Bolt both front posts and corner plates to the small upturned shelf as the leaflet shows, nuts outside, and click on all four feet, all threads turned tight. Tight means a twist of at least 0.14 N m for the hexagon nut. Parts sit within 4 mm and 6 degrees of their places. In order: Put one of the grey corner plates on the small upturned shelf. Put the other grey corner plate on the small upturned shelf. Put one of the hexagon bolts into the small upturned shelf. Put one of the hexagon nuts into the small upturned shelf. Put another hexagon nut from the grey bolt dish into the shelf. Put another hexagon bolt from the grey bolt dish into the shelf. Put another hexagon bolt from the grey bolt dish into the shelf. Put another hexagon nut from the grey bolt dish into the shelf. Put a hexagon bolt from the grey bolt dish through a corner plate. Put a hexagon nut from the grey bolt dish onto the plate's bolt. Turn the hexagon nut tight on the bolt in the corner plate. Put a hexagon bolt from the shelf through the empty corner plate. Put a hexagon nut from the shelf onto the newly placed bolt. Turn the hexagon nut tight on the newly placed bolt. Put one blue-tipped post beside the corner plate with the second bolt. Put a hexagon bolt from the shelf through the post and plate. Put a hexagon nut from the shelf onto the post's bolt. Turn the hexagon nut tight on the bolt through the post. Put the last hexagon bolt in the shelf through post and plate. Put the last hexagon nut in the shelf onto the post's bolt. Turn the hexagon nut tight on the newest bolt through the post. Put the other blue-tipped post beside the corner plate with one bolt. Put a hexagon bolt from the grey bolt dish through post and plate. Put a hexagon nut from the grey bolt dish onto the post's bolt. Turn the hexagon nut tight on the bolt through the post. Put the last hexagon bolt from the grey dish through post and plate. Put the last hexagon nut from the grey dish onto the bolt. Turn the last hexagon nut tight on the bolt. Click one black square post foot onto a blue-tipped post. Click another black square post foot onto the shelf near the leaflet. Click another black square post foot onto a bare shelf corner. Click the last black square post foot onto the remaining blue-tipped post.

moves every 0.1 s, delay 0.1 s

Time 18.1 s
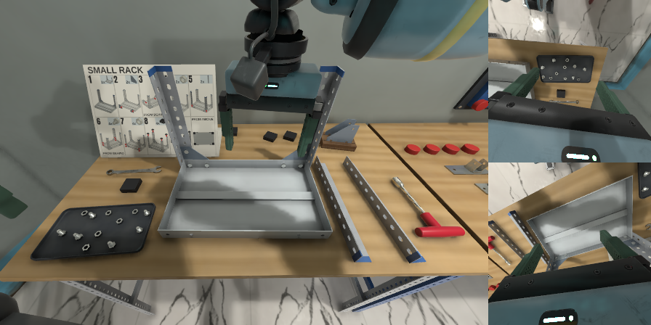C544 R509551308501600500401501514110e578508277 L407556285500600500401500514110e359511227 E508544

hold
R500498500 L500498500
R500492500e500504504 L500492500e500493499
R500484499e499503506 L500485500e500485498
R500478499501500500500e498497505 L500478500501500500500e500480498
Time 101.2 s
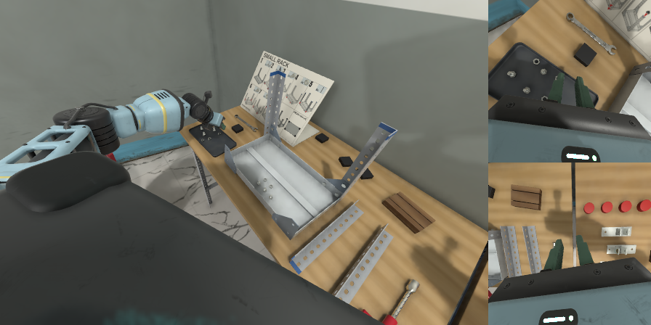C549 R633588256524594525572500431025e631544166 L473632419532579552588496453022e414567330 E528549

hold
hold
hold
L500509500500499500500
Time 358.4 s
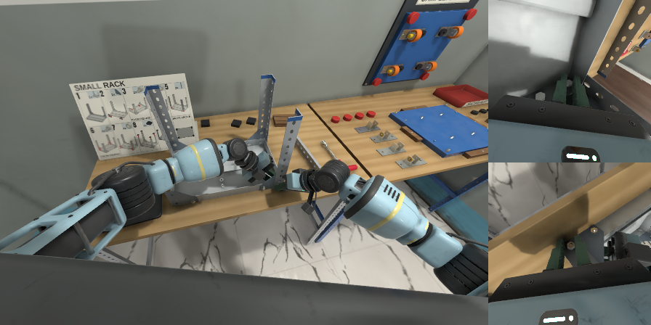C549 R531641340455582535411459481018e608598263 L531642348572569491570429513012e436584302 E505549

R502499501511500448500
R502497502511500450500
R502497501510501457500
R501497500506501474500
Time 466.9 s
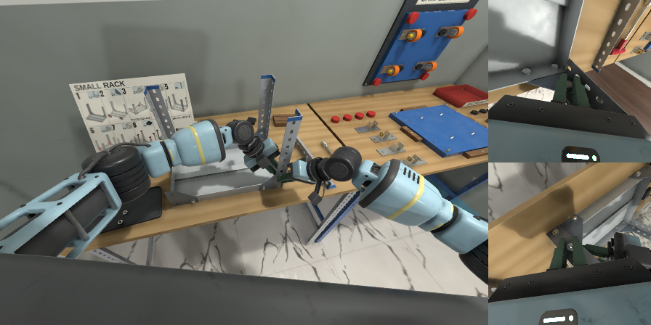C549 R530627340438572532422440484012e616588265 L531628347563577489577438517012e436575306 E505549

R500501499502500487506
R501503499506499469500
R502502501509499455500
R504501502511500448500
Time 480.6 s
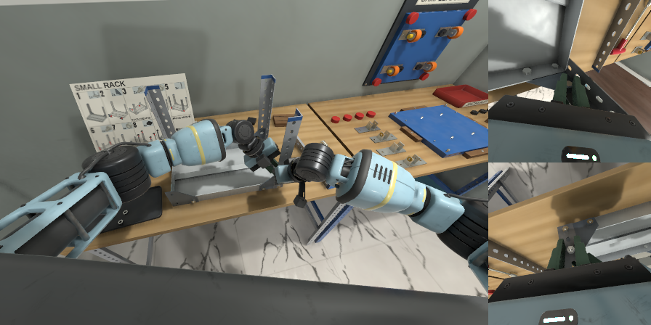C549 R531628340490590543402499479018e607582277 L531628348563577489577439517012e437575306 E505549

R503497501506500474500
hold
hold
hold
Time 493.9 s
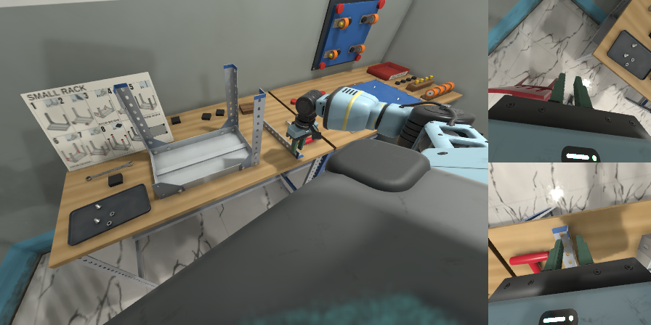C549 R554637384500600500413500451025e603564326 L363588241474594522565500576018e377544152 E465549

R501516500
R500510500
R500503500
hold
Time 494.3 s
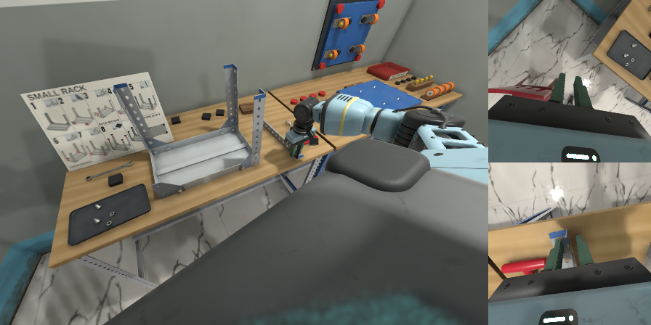C549 R554642384500600500413500451025e601566327 L363588241474594522565500576018e377544152 E465549

R500500500501500500496
R500500500
R500500500500500500496
hold
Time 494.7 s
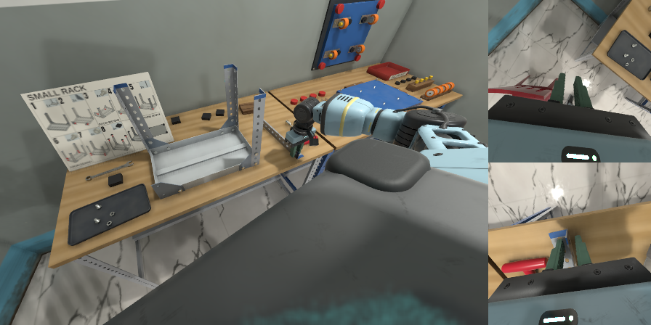C549 R554642384501600501413501451017e602566326 L363588241474594522565500576018e377544152 E465549

R500500500500500500496
R500500500
R500500500500500500496
hold
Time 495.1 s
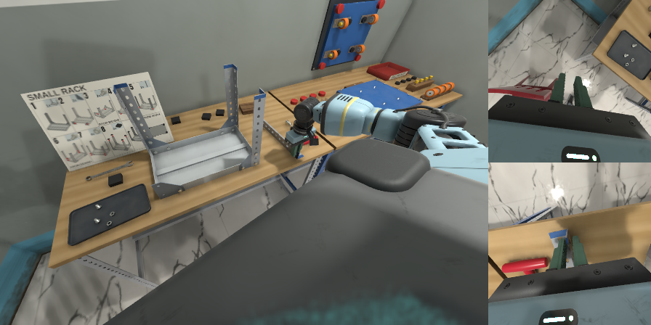C549 R554642384501600500413501451009e602566326 L363588241474594522565500576018e377544152 E465549

R500500500500500500497
hold
R500500500500500500497
hold
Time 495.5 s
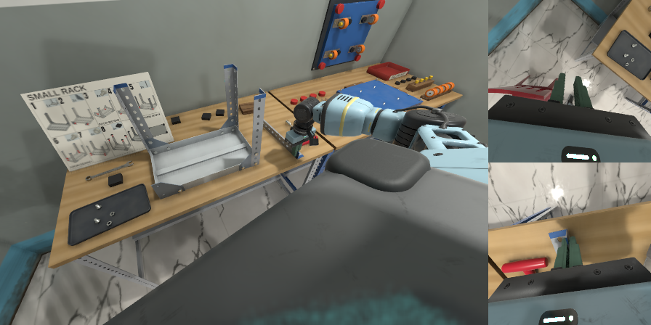C549 R554642384501600500413501451002e602566326 L363588241474594522565500576018e377544152 E465549

hold
R500481500501500501506
R499463501502500502500
R498452502504500503500
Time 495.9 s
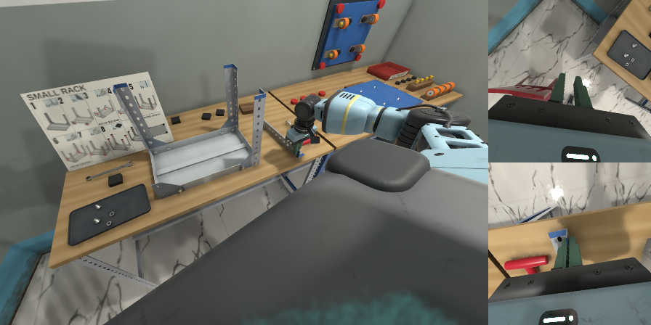C549 R554637384500600501413500451002e602565326 L363588241474594522565500576018e377544152 E465549

R498454502504500503500
R498454503504500502500
R498454504504500502500
R496455506504500502500
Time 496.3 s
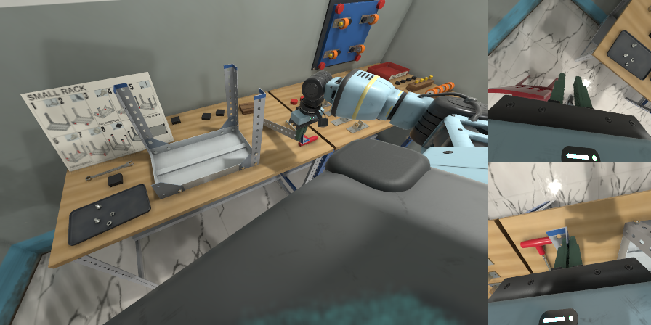C549 R553617385497600506413500450002e607558324 L363588241474594522565500576018e377544152 E465549

R496455508504500502500
R494457510503500502500
R493456511504500503500
R492456513504500503500e491491508
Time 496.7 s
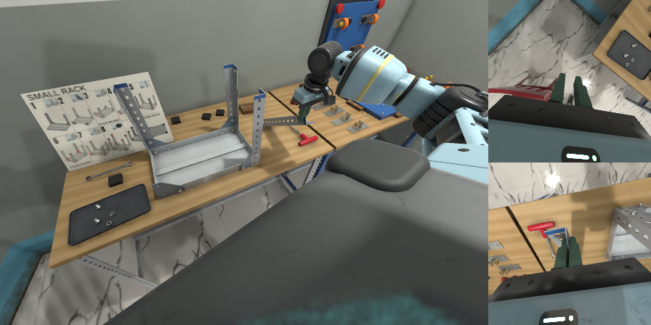C549 R552599389494599510413500451002e607555325 L363588241474594522565500576018e377544152 E465549

R491457515504500502500
R490459516504500502500
R489460518504500502500
R489460520504500502500
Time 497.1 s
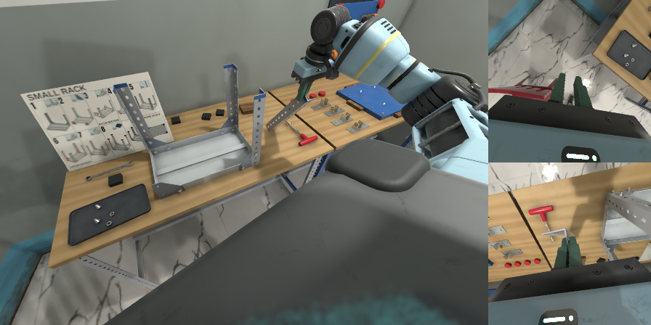C549 R548580395491598515413500451002e601552330 L363588241474594522565500576018e377544152 E465549

R488461521504500502500
R487462522
R487465521503500502500
R491478513
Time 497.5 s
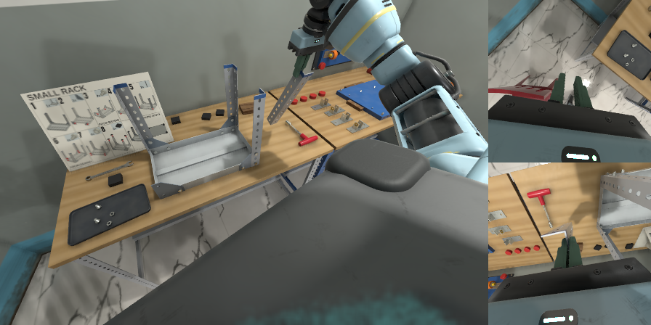C549 R543564404489598519413500451002e589548336 L363588241474594522565500576018e377544152 E465549

R497492505
hold
hold
R499499500505500503500
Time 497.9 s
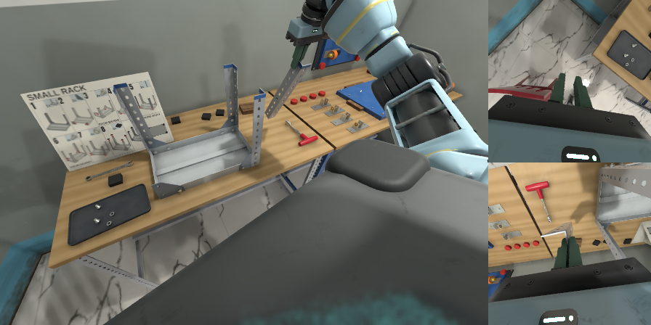C549 R541560407488597520413499451002e584545338 L363588241474594522565500576018e377544152 E465549

R499499500509500505500
R500498500511500506500
R500498501511500506500
R500498501510500506500e521503490
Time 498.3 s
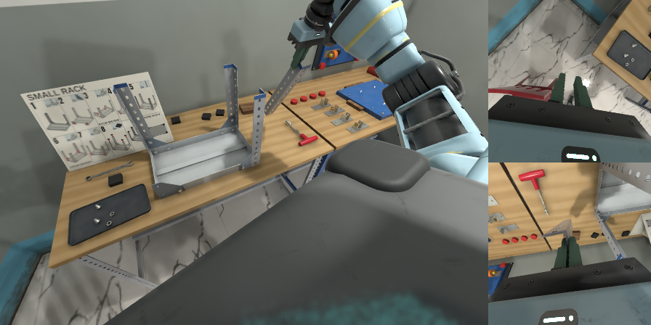C549 R541560407482593532413500451002e590547336 L363588241474594522565500576018e377544152 E465549

R499498501510500505500
hold
hold
R500499500501500501500
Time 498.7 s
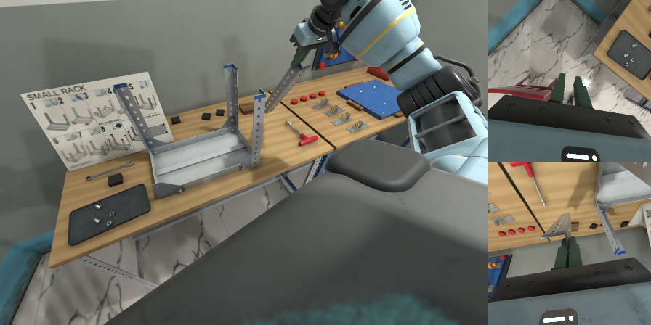C549 R541560407477588541413500451002e597549332 L363588241474594522565500576018e377544152 E465549

R500500500
R501499499
R500497499501500500490
R500494500
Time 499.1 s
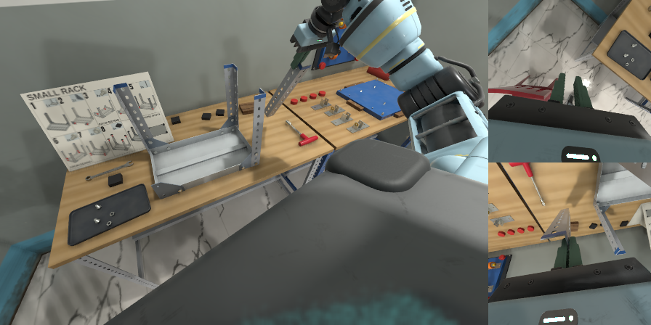C549 R541560407476588541413499451002e598549332 L363588241474594522565500576018e377544152 E465549

R500492501
R500494500
hold
hold
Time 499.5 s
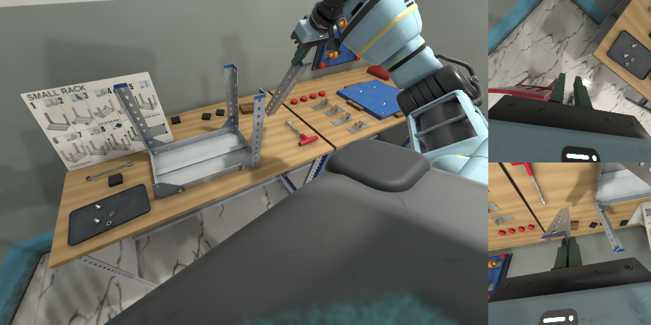C549 R541558407476588541413500451002e597548332 L363588241474594522565500576018e377544152 E465549

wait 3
B504501500
B516503500
R499499501 B532505500
B545507499
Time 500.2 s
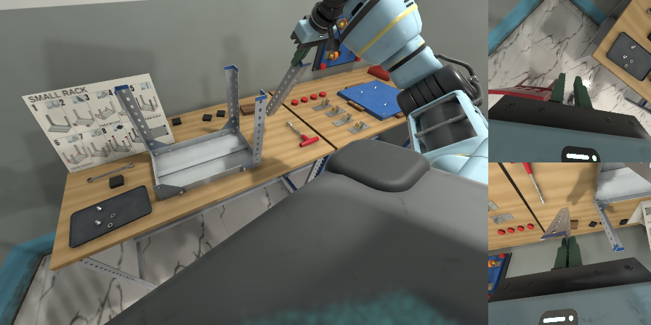C549 R541558407476588542413500451002e597548333 L363588241473594522565500576018e377545152 E465549

B549508499
B545508500
B534506500
B517503500
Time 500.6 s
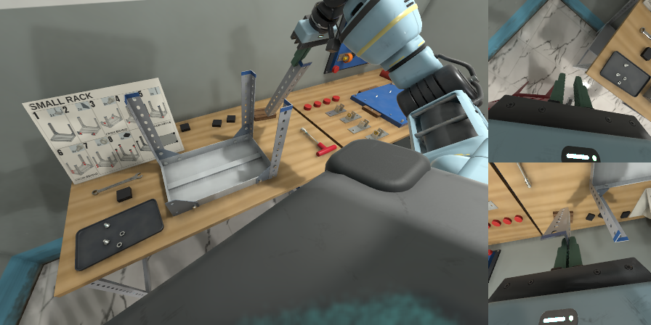C549 R541559407477588541413500451002e599548330 L363589240474594521565500576018e379544150 E465549

hold
hold
hold
hold
